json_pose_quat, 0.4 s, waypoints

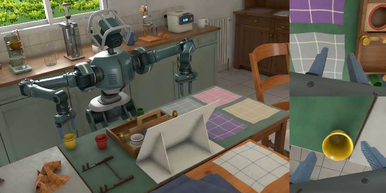R 261 -436 98, 0 0 -100, 50 -87 0, 90. L 477 226 190, 0 0 -100, -25 -97 0, 39. Base. Camera 1704 -822 901, -78 48 -41, 56 82 -9
{"right": {"position": [0.261, -0.436, 0.098], "rotation": [0.000, 0.966, 0.259, 0.002], "gripper": 0.090}, "left": {"position": [0.477, 0.226, 0.190], "rotation": [0.000, 0.992, -0.125, -0.001], "gripper": 0.039}, "base": [0.000, 0.000, 0.000]}

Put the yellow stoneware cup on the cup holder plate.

{"right": {"position": [0.258, -0.437, 0.065], "rotation": [0.000, 0.966, 0.260, 0.001]}}
